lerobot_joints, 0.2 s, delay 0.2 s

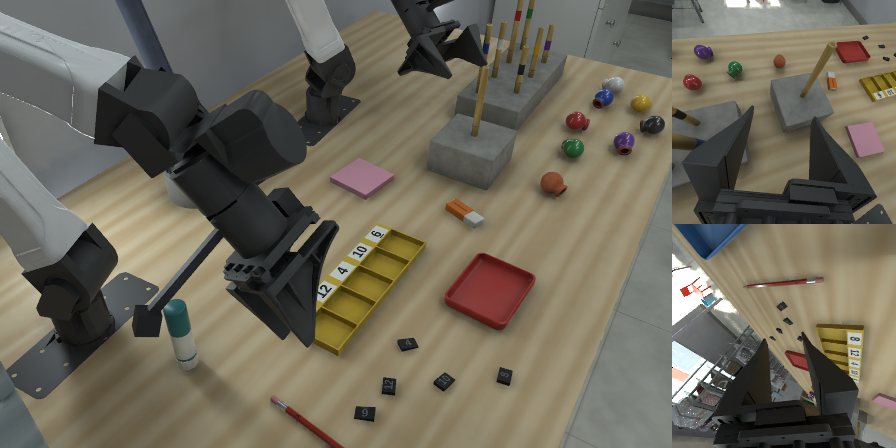R joints 18 -27 136 35 92 -59, 339 -258 108, 57 15 -81, -80 28 -52, 45. L joints -54 -22 144 49 36 100, 305 358 138, 71 -40 -58, -50 -87 -2, 75. Camera 565 -587 576, -36 68 -64, 88 48 0
{"right_j1.pos": 17.6, "right_j2.pos": -26.7, "right_j3.pos": 135.8, "right_j4.pos": 34.5, "right_j5.pos": 92.0, "right_j6.pos": -59.4, "right_grip.pos": 59, "left_j1.pos": -53.8, "left_j2.pos": -22.5, "left_j3.pos": 143.6, "left_j4.pos": 48.9, "left_j5.pos": 36.0, "left_j6.pos": 100.5, "left_grip.pos": 100}

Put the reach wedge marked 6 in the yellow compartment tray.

{"right_j1.pos": 10.1, "right_j2.pos": -11.5, "right_j3.pos": 132.6, "right_j4.pos": 22.8, "right_j5.pos": 85.6, "right_j6.pos": -31.6, "right_grip.pos": 45, "left_j1.pos": -53.8, "left_j2.pos": -22.5, "left_j3.pos": 143.6, "left_j4.pos": 48.9, "left_j5.pos": 36.0, "left_j6.pos": 100.5, "left_grip.pos": 100}
